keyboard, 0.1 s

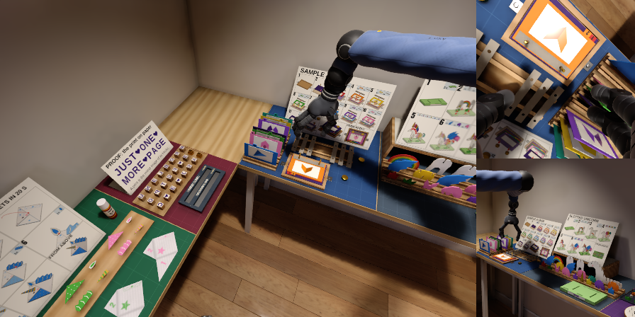R 297 650 709, -14 99 1, -97 -14 -18, 96, tips 0 -65 177, 15 55 178, -15 54 178. Base. Camera 1587, 0 75 66, 100 0 0

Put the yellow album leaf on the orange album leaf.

> a6 r5 w8 k1 e8 x19 thumb 0 3 0 index 0 -4 0 middle 0 -4 0
